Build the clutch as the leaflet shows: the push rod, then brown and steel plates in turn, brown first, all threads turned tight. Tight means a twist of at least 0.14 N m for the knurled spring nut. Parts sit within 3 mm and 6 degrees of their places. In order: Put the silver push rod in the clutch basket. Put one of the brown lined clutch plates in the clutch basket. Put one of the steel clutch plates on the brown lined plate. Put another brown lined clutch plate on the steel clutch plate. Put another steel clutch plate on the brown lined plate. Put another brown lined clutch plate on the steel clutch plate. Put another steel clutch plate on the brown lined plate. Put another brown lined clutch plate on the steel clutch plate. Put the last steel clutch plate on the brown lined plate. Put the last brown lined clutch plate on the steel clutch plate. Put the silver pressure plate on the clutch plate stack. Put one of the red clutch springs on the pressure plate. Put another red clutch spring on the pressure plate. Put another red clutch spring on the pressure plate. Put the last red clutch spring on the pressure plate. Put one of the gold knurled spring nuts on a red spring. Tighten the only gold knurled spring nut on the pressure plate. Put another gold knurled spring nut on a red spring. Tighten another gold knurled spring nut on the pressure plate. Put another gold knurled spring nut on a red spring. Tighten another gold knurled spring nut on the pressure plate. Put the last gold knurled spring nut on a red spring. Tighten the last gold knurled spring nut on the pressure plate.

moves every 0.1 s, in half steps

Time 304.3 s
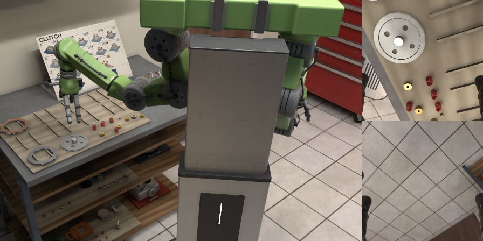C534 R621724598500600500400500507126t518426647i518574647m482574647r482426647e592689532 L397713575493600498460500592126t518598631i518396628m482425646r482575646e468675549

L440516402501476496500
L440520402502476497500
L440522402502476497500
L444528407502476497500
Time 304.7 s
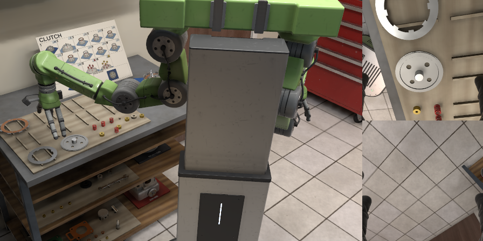C534 R621724598500600500400500507126t518426647i518574647m482574647r482426647e592689532 L384717555498600499445500584126t518598631i518396628m482425646r482575646e459675544

L448536415502476497500
L457542429501480498500
L469544448500484500500
L484540471
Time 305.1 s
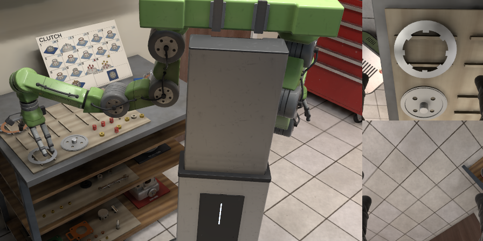C534 R621724598500600500400500507126t518426647i518574647m482574647r482426647e592689532 L375725541501600500433501575126t518598631i518396628m482425646r482575646e450677539

L494532488
L500518497500500503500
hold
hold
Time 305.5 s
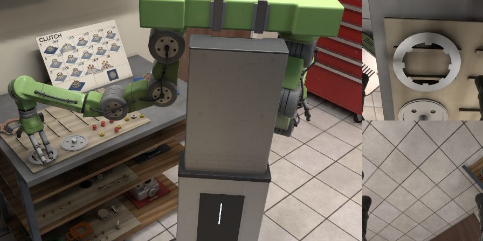C534 R621724598500600500400500507126t518426647i518574647m482574647r482426647e592689532 L374730539500600500432500574126t518598631i518396628m482425646r482575646e450679539

hold
hold
L503498500
L504498501
hold
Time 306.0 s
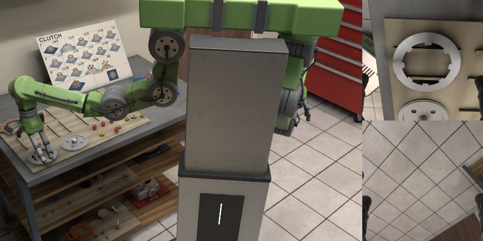C534 R621724598500600500400500507126t518426647i518574647m482574647r482426647e592689532 L374730539500600500432500574126t518598631i518396628m482425646r482575646e450679539

hold
hold
L499512504500502500500e496514502
L497524510
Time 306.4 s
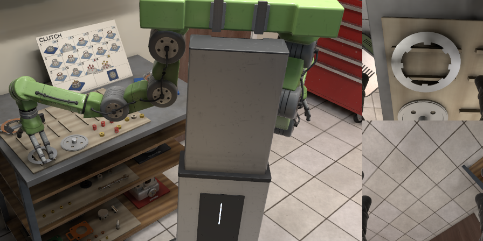C534 R621724598500600500400500507126t518426647i518574647m482574647r482426647e592689532 L374732540500600500433500574126t518598631i518396628m482425646r482575646e450680539

L497530508500502500500
L498526503
L502526501
L503520500
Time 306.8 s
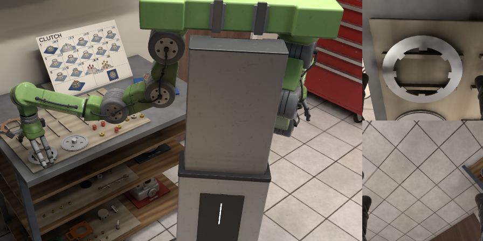C534 R621724598500600500400500507126t518426647i518574647m482574647r482426647e592689532 L373737541500600500434500575126t518598631i518396628m482425646r482575646e450682539

L503518500
L501514498
L501508498
hold
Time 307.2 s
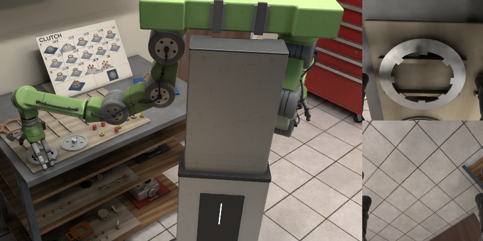C534 R621724598500600500400500507126t518426647i518574647m482574647r482426647e592689532 L373740541500600500433500575126t518598631i518396628m482425646r482575646e450683539

L503500500
hold
Lm500502500r500498500
hold
Lm500502500
Lm500503500r500497500
Lm500503500r500497500
Lm500504500r500497500
Lm500504500r500496500
Lm500505500r500495500
Lm500505500r500495500
Lm500505500r500495500
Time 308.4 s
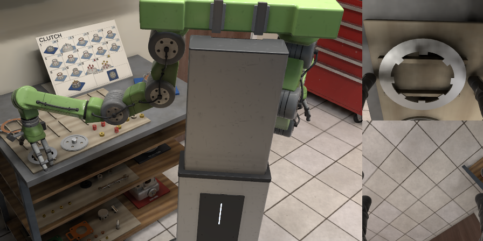C534 R621724598500600500400500507126t518426647i518574647m482574647r482426647e592689532 L373740541500600500433500575126t518598631i518396628m482436646r482564646e450684539

Lm500504500r500496500
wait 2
Lm500504500r500496500
Lr500494500
Lr500492500
Lm500506501r500490501
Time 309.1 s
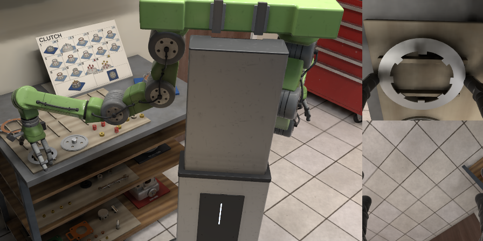C534 R621724598500600500400500507126t518426647i518574647m482574647r482426647e592689532 L373740541500600500433500575126t518598631i518396628m482439646r482559646e450684539

Lm500509501r500489501
Lm500512502r500488502
Lm500514502
Lm500514502r500489502
Lm500515502r500489502
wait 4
L500498500
hold
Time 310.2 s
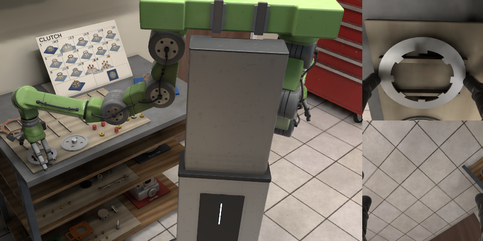C534 R621724598500600500400500507126t518426647i518574647m482574647r482426647e592689532 L374740541500600500433500575126t518598631i518396628m482441647r482559647e450683539

L500494500
L503492500
L503488500
L503486500
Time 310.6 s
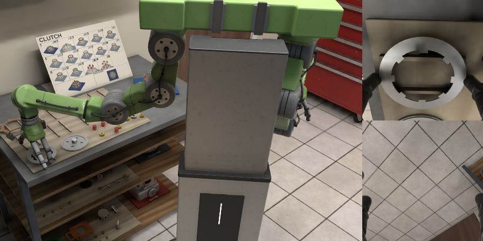C534 R621724598500600500400500507126t518426647i518574647m482574647r482426647e592689532 L373739541500600500433500575126t518598631i518396628m482442647r482559647e450683539

hold
L501496498
hold
hold
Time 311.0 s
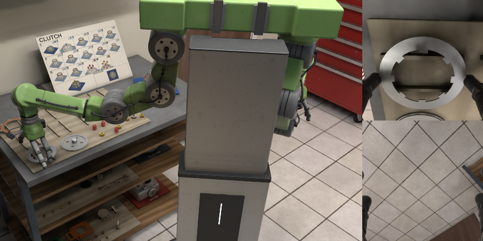C534 R621724598500600500400500507126t518426647i518574647m482574647r482426647e592689532 L373738541500600500433500575126t518598631i518396628m482442647r482559647e450683539

L503480500
L505464504
L517462520
L532474541500498500500
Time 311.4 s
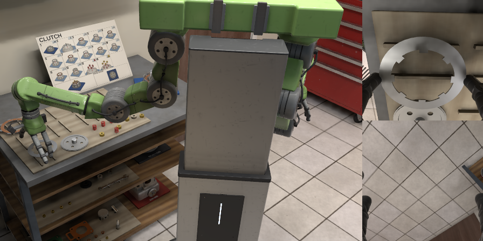C534 R621724598500600500400500507126t518426647i518574647m482574647r482426647e592689532 L375732544500600500433500575126t518598631i518396628m482442647r482559647e451682540

L549480565498496499500
L560484581500494497500
L564488589501494498500
L566488590501496498500
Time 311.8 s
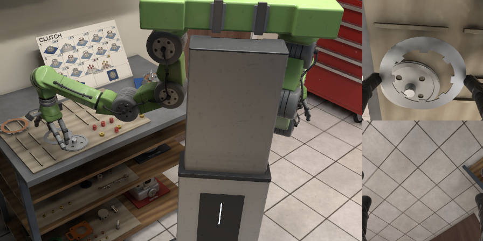C534 R621724598500600500400500507126t518426647i518574647m482574647r482426647e592689532 L387729560499600500431500572126t518598631i518396628m482442647r482560647e460683545

L567488591501496498500
L567488591501494498500
L566490590501494498500
L566490590501496498500
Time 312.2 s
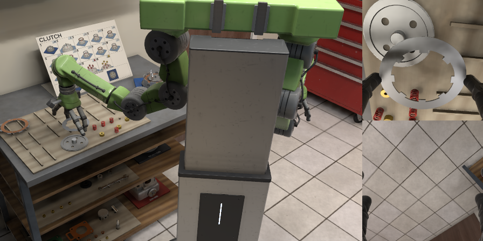C534 R621724598500600500400500507126t518426647i518574647m482574647r482426647e592689532 L401727579500600500428500569126t518598631i518396628m482442647r482560647e468685549

L567490591501496498500
L567490591501494498500
L566490590501494498500
L566490590501496498500
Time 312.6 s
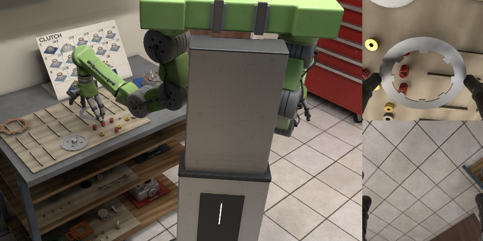C534 R621724598500600500400500507126t518426647i518574647m482574647r482426647e592689532 L414725598500600499426500567126t518598631i518396628m482442647r482560647e473685553

L566488590501496498500
L564488589501494498500
L566488590503494500500
L566488590503496500500
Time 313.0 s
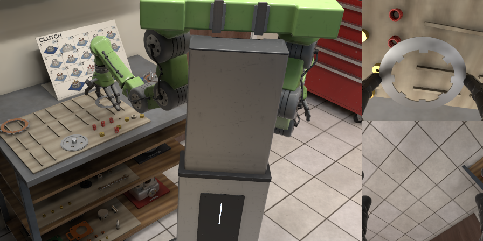C534 R621724598500600500400500507126t518426647i518574647m482574647r482426647e592689532 L428723617500600499423500564126t518598631i518396628m482442647r482560647e475685560

L566488590501496498500
L564488589501494498500
L564488589
L564488589503496500500
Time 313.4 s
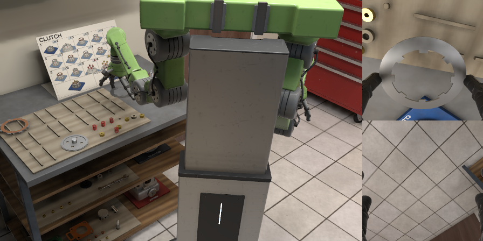C534 R621724598500600500400500507126t518426647i518574647m482574647r482426647e592689532 L441721635500600499421501561126t518598631i518396628m482442647r482560647e475684570

L563486590503494500500
L563486590503494500500
L563486590503496500500
L564488589502496501500
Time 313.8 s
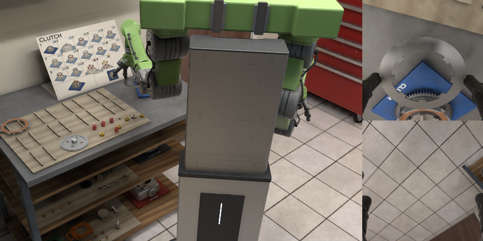C534 R621724598500600500400500507126t518426647i518574647m482574647r482426647e592689532 L454719654500600499419500558126t518598631i518396628m482442647r482560647e477681583

L563486590503494500500
L563486590503494500500
L560488588503496500500
L556488583503496500500
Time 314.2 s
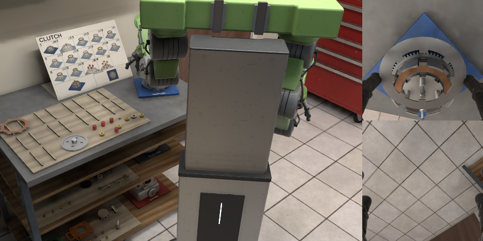C534 R621724598500600500400500507126t518426647i518574647m482574647r482426647e592689532 L467717673500600499417501555126t518598631i518396628m482442647r482560647e481674598

L549488572503496500500
L540492557503496500500
L526500536
L511506518
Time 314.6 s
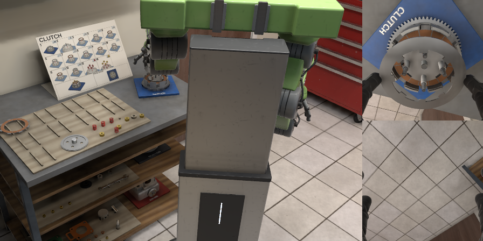C534 R621724598500600500400500507126t518426647i518574647m482574647r482426647e592689532 L474717683500600499415501553126t518598631i518396628m482442647r482560647e484666608

L502504507
L500500500
hold
hold
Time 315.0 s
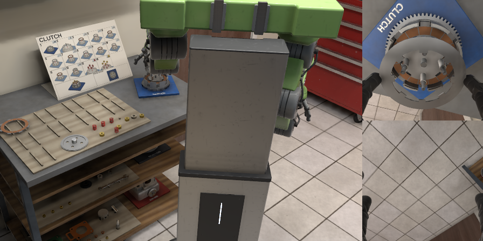C534 R621724598500600500400500507126t518426647i518574647m482574647r482426647e592689532 L475718684500600500416500553126t518598631i518396628m482442647r482560647e484666608

hold
hold
L498498496
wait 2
L500498497
hold
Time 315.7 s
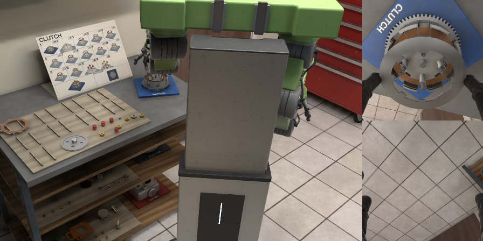C534 R621724598500600500400500507126t518426647i518574647m482574647r482426647e592689532 L475718684500600500415500553126t518598631i518396628m482442647r482560647e484666608

hold
L501508498499500502500
L503518500
L503524500499500502500
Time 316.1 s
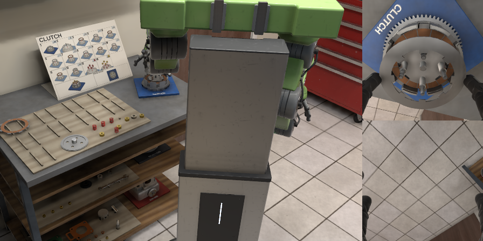C534 R621724598500600500400500507126t518426647i518574647m482574647r482426647e592689532 L475720684499600499415500553126t518598631i518396628m482442647r482560647e485666609

L501524498
L500524497
L500522497
L500516497508500496500
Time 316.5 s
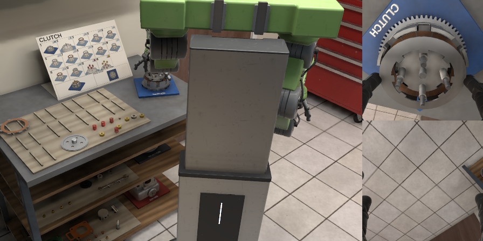C534 R621724598500600500400500507126t518426647i518574647m482574647r482426647e592689532 L475726685499600499416500554126t518598631i518396628m482442647r482560647e485667609

L499514494515500493500
L498514493517500490500
L498512493514500491500
L498506496510500493500
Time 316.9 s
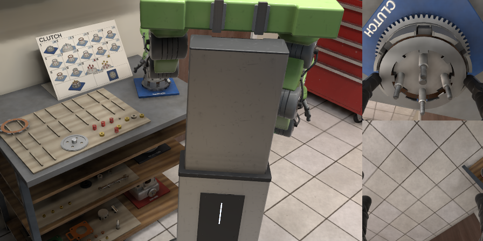C534 R621724598500600500400500507126t518426647i518574647m482574647r482426647e592689532 L474728684505599509416500554126t518598631i518396628m482442647r482560647e483674603

L501504498
hold
L501502498
L501500498
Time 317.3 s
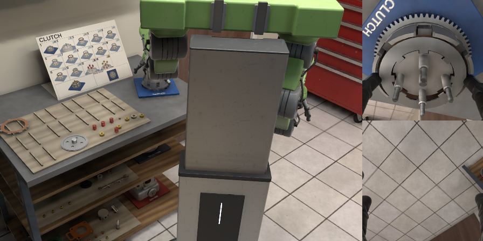C534 R621724598500600500400500507126t518426647i518574647m482574647r482426647e592689532 L475729684506599510416500554126t518598631i518396628m482442647r482560647e483676602

L501500498
L501500498
hold
L503500500
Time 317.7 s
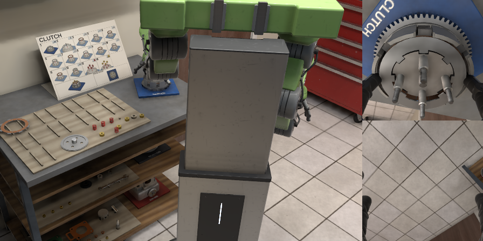C534 R621724598500600500400500507126t518426647i518574647m482574647r482426647e592689532 L475730684506599511415500553126t518598631i518396628m482442647r482560647e483676602

hold
hold
hold
Lm500500502r500500502
Lm500503503r500496503
